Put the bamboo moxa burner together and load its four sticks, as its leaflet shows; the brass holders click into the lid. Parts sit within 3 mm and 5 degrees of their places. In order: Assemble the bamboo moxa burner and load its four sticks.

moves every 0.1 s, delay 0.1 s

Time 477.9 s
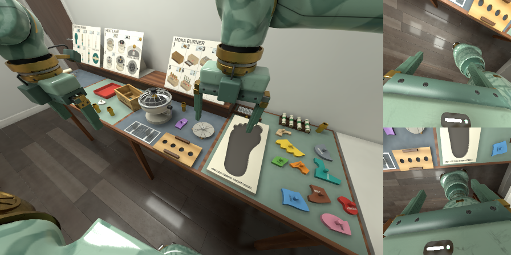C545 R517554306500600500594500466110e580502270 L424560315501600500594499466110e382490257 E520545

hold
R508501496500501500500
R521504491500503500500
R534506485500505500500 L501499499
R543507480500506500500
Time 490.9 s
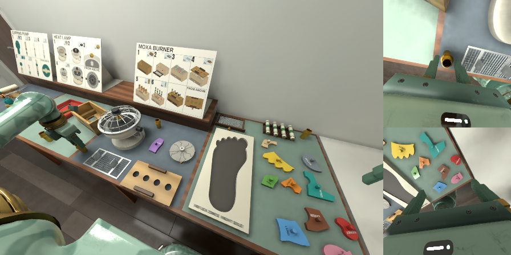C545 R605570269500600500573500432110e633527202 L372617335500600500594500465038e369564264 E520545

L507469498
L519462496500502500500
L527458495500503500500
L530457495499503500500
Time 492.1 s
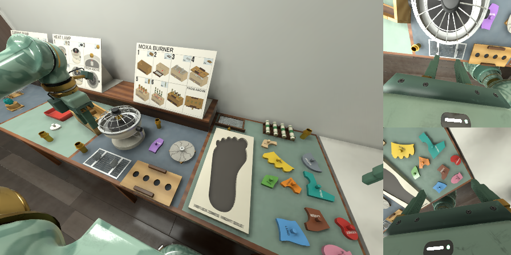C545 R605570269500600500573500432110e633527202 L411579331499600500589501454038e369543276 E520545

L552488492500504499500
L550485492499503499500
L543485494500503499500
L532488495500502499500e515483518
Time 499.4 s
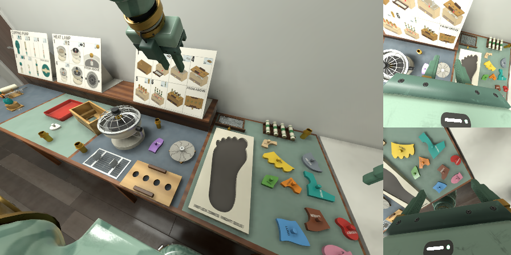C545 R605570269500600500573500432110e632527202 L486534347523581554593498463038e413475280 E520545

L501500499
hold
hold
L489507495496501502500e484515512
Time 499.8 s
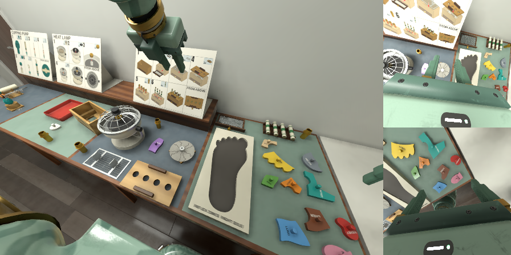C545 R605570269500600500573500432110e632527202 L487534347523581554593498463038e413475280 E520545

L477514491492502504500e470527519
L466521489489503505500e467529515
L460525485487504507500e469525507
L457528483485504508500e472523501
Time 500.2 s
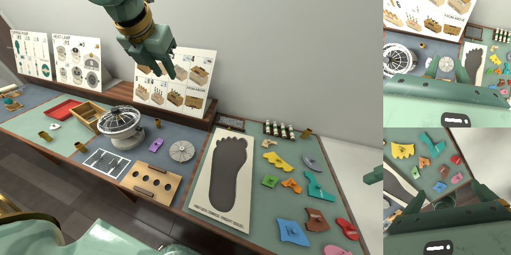C545 R605570269500600500573500432110e633526202 L478540343520587545592499461038e403484286 E520545

L456527483485504508500e475521498
L456527484485504509500e477520497
L455527484485504509500
L456527484485504509500
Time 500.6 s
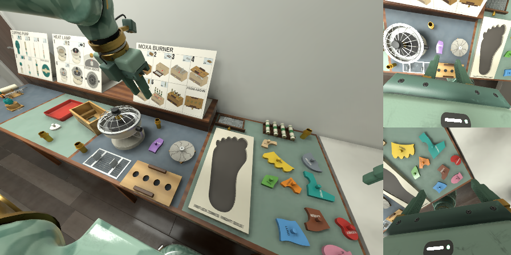C545 R605570269500600500573500432110e632527202 L459552336512596524589500455038e391494285 E520545

L458525484486504509500
L467519487489503507500
L477513491492503505500
L488507495
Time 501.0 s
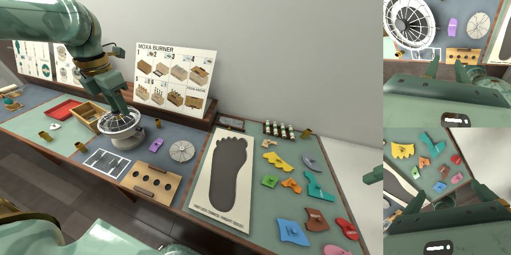C545 R605570269500600500573500432110e633527202 L442563330503600504586500449038e384502283 E520545

L496502498499500502500
hold
hold
hold
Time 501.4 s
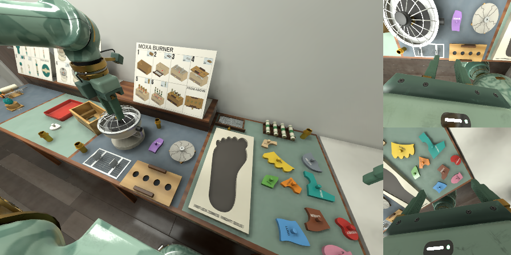C545 R605570269500600500573500432110e632527202 L439565329500600500585500448038e383503283 E520545

hold
L499499501
L498498501
L498499501
hold
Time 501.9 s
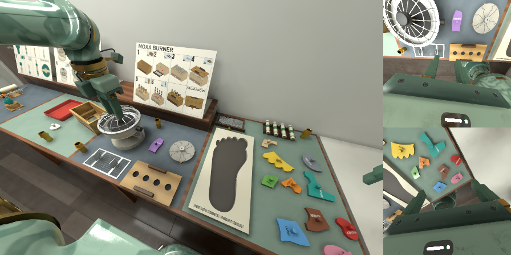C545 R605570269500600500573500432110e632527202 L439565329500600500585501448038e383502283 E520545

hold
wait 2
R498500501500501501500
R496500502501502502500
R493500504501503503500
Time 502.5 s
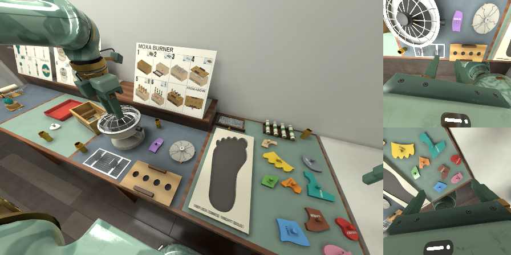C545 R605570269499600500573500431110e632527203 L438565329500600500585500448038e383503283 E520545

R489501507501505504500
R485501509501506506500e500497506
R482501511502508508500e499495506
R478500512502510510500e499495507
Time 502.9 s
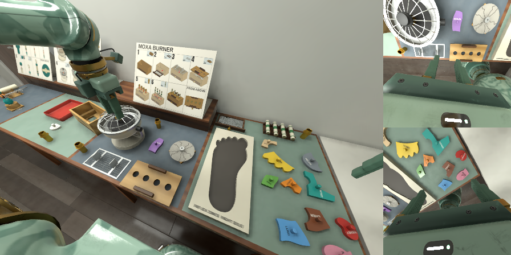C545 R600571272493600502568506427110e632526205 L438565329500600500585500448038e383503283 E520545

R474499514501512512500e499496510
R469498516500514514500e499497513
R466497517499517517500e499498512
R462495518498519519500e498496513
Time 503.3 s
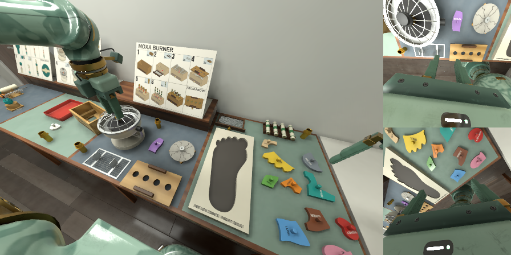C545 R589570278477597505551517416110e632524210 L438565329500600500585501448038e383503283 E520545

R459492520496522521500e498496514 L500499499
R457489522493525523500e498496514
R456485524490527526500e497496516
R455482526487529528500e496495517
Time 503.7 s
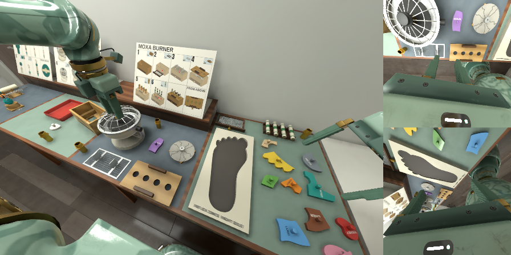C545 R571568287452587511515520403110e631521216 L438564329500600500585501448038e383503283 E520545

R457479528484531529500e496497517
R460477532480533531500e496498517
R464475535476535533500e495498518
R470475538473535533500e494500520
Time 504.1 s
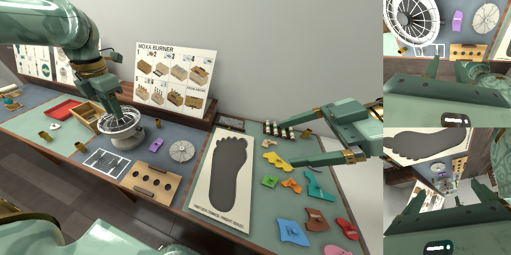C545 R552559300426564521465490407110e628519225 L438564329500600500585501448038e383502283 E520545

R475477542470536535500e494501520
R482481545468536536500e493501520 Le499503501
R490486546467536536500
R497492548465537536500
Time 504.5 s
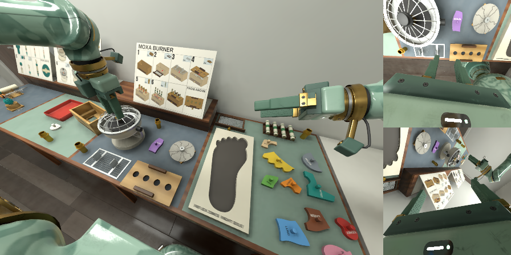C545 R541550318417537541446431452110e625518235 L438565329500600500585501448038e383503283 E520545

R503499547464537537500
R508507543464537537500
R514515541464537536500
R517523535467536534500e490504519
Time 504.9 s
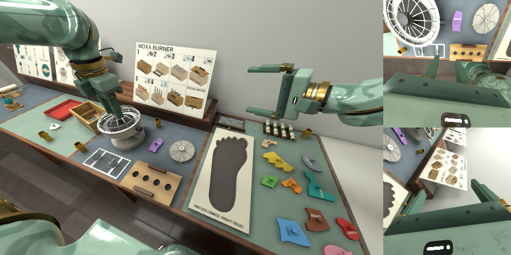C545 R541549338431525568487403523110e621519244 L438564329500600500585501448038e383503283 E520545

R519529529469537532500e489505519
R521533522470537530500e489503517
R521536514472536528500e488503517
R521540507475536525500e487503517
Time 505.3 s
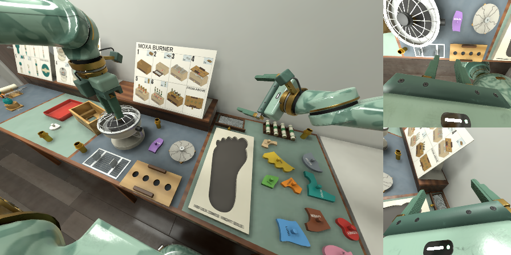C545 R549561352459536584553434554110e616520252 L438564329500600500585501448038e383503283 E520545

R520540502477535522500e487502516
R518537496479534520500e487502515
R516536491482532516500e488504514
R514533488484530513500e489502512
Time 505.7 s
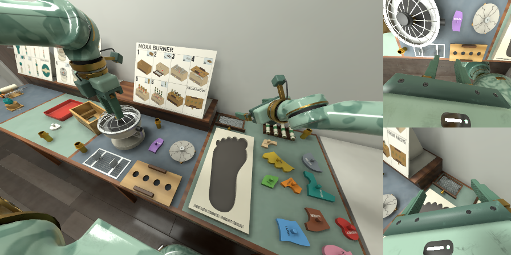C545 R557578353487557581593477530110e611522258 L438565329500600500585500448038e383503283 E520545

R512529486486527511500
R510524485488524508500
R509521484490522506500
R507517485492519504500
